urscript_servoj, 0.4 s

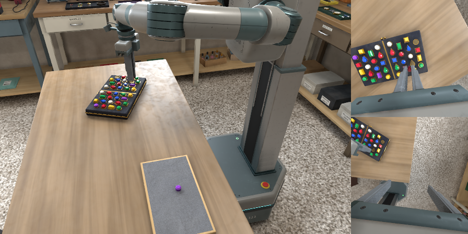R joints 121 52 -94 122 -63 97 -108, 460 -250 258, 0 0 -100, 0 -100 0, 128. L joints 102 18 -105 98 -80 78 50, 583 22 69, -1 1 -100, -47 -88 0, 13. Torso joints 662. Base. Camera 616 1064 629, -17 -78 -60, -98 21 0
servoj([2.1087, 0.8997, -1.6416, 2.1337, -1.1027, 1.6880, -1.8916]) # right
rq_move(0) # right
servoj([1.7806, 0.3080, -1.8259, 1.7144, -1.3912, 1.3619, 0.8740]) # left
rq_move(230) # left
set_torso([0.662])
set_base([0.000, 0.000, 0.0000])

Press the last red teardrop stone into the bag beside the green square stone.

servoj([1.7658, 0.2625, -1.8338, 1.6767, -1.4040, 1.3455, 0.9860]) # left
rq_move(255) # left
